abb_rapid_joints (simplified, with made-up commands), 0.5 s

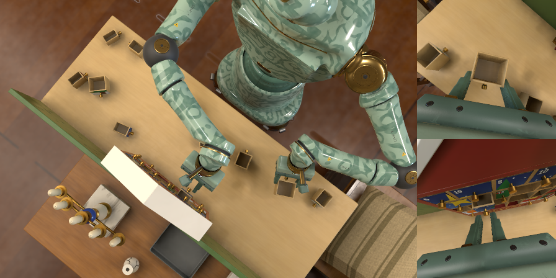R joints 111 -1 -95 74 96 -94 106, 623 60 223, 56 0 -83, 1 -100 0, 18. L joints 64 65 -66 139 86 -120 135, 428 294 95, 40 20 -89, 45 -89 0, 59. Torso joints 254. Base. Camera 569 84 1335, -8 -6 -100, -62 79 0
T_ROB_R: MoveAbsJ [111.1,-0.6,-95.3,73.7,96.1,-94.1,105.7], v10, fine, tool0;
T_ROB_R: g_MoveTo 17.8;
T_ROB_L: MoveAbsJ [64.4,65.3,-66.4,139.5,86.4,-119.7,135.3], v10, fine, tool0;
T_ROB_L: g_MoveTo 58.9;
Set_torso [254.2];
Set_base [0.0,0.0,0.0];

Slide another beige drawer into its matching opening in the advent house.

T_ROB_R: MoveAbsJ [109.3,-3.1,-93.9,64.3,94.5,-91.6,97.9], v80, fine, tool0;
T_ROB_L: MoveAbsJ [64.8,65.1,-66.2,139.2,87.1,-120.0,135.2], v10, fine, tool0;
T_ROB_L: g_MoveTo 48.9;
Set_base [-0.1,0.0,0.0];
